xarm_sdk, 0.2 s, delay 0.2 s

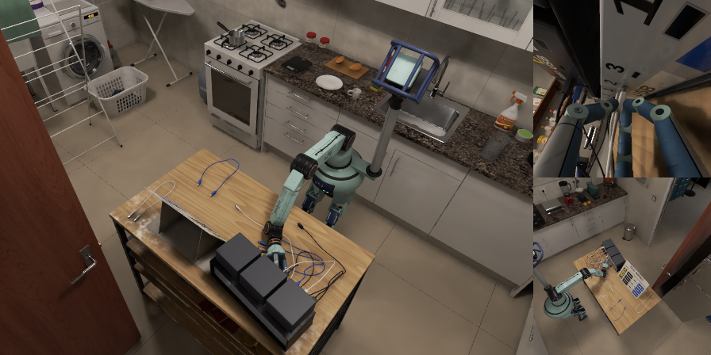R 743 184 54, 72 69 -2, -15 13 -98, 3, tips 0 -13 145, 9 4 145, -1 6 142. Base. Camera 1499 601 1574, -57 -40 -72, -62 78 6
arm.set_servo_cartesian([743.3, 183.9, 54.3, -91.3, 11.3, -46.6])
arm.set_gripper_position(21)
arm.move_thumb(0.0, -13.4, 145.4)
arm.move_index(8.7, 4.1, 145.4)
arm.move_middle(-0.7, 6.1, 142.0)
base.move(0.0, 0.0, 0.0)

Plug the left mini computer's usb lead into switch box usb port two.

arm.set_servo_cartesian([746.9, 184.0, 54.6, -91.3, 11.0, -48.0])
arm.set_gripper_position(9)
arm.move_thumb(0.0, 2.6, 137.4)
arm.move_index(-10.3, -5.9, 132.4)
arm.move_middle(10.3, -5.9, 133.0)
base.move(-0.1, 0.0, 0.0)
